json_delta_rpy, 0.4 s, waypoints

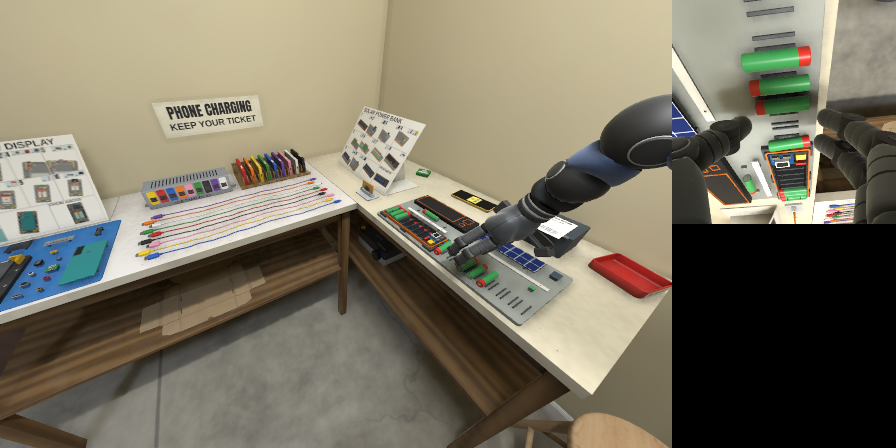R 665 -133 61, 22 29 -93, -68 73 7, 69, tips 0 -46 176, 15 45 178, -15 45 178. Camera 135 27 476, 74 31 -60, 38 -92 -1

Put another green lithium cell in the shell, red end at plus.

{"arm": {"position": {"x": 0.9, "y": 0.5, "z": -22.2}, "rotation": {"roll": 0.0, "pitch": -0.2, "yaw": 0.4}, "grip": 0.46, "thumb": {"thumb_x": 0.0, "thumb_y": 0.5, "thumb_z": 0.1}, "index": {"index_x": 0.0, "index_y": 0.3, "index_z": 0.0}, "middle": {"middle_x": 0.0, "middle_y": 0.3, "middle_z": 0.0}}}
